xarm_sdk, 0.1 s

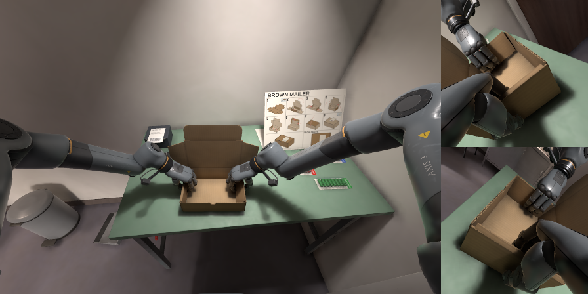R 516 -85 33, 0 -4 -100, 9 100 -4, 26, tips 17 25 123, 25 67 125, 6 68 125, -15 69 121. L 518 142 26, 0 0 -100, 3 100 0, 4, tips 17 -39 123, 25 -58 125, 6 -59 125, -14 -59 121. Base. Head -1 45. Camera 131 -1 654, 71 -1 -70, -1 -100 0
right.set_servo_cartesian([515.7, -85.4, 32.7, -178.0, 0.3, 174.7])
right.set_gripper_position(229)
right.move_thumb(16.7, 25.1, 123.1)
right.move_index(25.3, 66.7, 124.6)
right.move_middle(5.6, 68.4, 124.6)
right.move_ring(-14.6, 69.3, 121.2)
left.set_servo_cartesian([518.3, 141.7, 26.0, 179.8, -0.1, 178.4])
left.set_gripper_position(33)
left.move_thumb(17.0, -38.5, 122.9)
left.move_index(24.5, -58.4, 124.7)
left.move_middle(5.6, -59.2, 124.5)
left.move_ring(-13.6, -58.8, 120.9)
base.move(0.0, 0.0, 0.0)
head.move(-0.6, 44.7)

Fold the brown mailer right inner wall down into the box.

right.set_servo_cartesian([515.8, -86.4, 29.6, -177.9, 0.2, 174.7])
right.set_gripper_position(177)
right.move_thumb(17.7, 31.1, 122.1)
right.move_index(25.3, 63.6, 123.6)
right.move_middle(5.6, 67.0, 124.4)
right.move_ring(-14.6, 68.8, 121.2)
left.set_servo_cartesian([518.7, 141.9, 26.1, 179.9, -0.1, 178.3])
left.set_gripper_position(3)
left.move_thumb(18.0, -52.5, 117.9)
left.move_index(23.5, -46.4, 120.7)
left.move_middle(5.6, -56.2, 123.5)
left.move_ring(-13.8, -56.5, 119.9)
base.move(0.1, 0.0, 0.0)
